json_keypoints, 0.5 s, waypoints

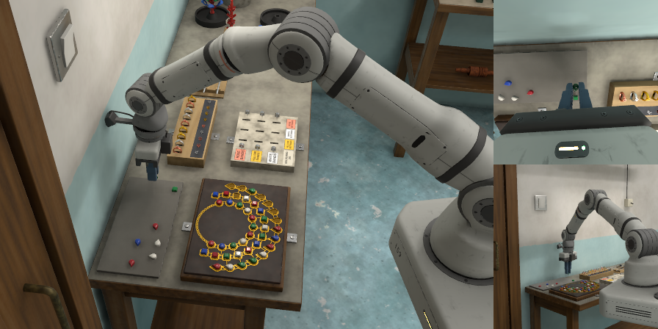R 633 -362 58, 3 -1 -100, -22 -98 0, 11. Base. Camera 597 565 995, -14 -70 -70, -99 16 3
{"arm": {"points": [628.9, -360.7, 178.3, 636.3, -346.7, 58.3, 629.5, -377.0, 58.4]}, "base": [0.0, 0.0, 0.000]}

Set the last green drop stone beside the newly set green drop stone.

{"arm": {"points": [552.7, -335.7, 179.2, 563.1, -332.4, 59.2, 544.5, -340.0, 59.1]}, "base": [0.1, 0.0, 0.000]}
